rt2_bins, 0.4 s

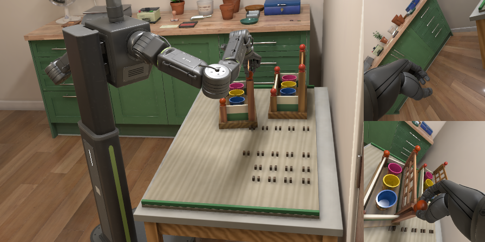R 484 -279 258, -1 3 -100, 93 37 0, 21, tips 12 23 104, 19 56 105, 6 56 105, -9 36 47, -18 35 43. L 241 495 139, -1 3 -100, -90 -43 -1, 16, tips 12 -25 105, 20 -53 106, 5 -54 105, -8 -34 56, -18 -33 50. Base. Camera -662 -1671 910, 45 79 -43, 84 -54 -10

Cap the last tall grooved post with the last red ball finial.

0 128 127 128 128 128 128 169 127 108 134 130 140 131 129 140 132 128 128 128 128 128 128 128 128 128 128 128 128 206 128 128 128 128 128 128 128 128 128 128 128 128 128 128 128 128 128 128
